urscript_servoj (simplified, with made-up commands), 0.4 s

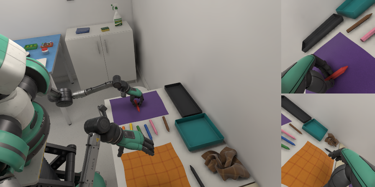R joints 54 50 -44 134 41 -98 60, 444 -143 204, 0 0 -100, 100 0 0, 96, tips 15 -12 123, 21 106 124, 4 106 125, -13 107 122, -28 104 102. L joints 17 29 -4 99 25 -69 8, 545 317 16, 0 1 -100, -100 -1 0, 11, tips 16 -33 125, 24 -59 126, 6 -59 125, -10 -43 56, -22 -42 51. Torso joints 237. Base. Camera 403 -542 802, 15 77 -63, 97 -24 -5
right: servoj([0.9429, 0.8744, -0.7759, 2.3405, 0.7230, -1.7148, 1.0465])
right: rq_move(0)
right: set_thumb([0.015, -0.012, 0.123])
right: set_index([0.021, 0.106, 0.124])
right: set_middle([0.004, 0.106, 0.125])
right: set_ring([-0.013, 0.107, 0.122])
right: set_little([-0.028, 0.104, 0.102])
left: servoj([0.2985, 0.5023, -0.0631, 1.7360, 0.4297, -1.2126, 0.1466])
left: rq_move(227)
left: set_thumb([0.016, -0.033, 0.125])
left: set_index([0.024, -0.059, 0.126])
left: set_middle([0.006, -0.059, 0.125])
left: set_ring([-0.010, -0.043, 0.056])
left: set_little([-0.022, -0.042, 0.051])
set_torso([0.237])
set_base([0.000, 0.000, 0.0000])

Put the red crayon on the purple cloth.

left: rq_move(221)
left: set_thumb([0.016, -0.032, 0.125])
left: set_index([0.024, -0.060, 0.126])
left: set_middle([0.006, -0.060, 0.125])
left: set_ring([-0.011, -0.042, 0.056])
left: set_little([-0.021, -0.041, 0.052])
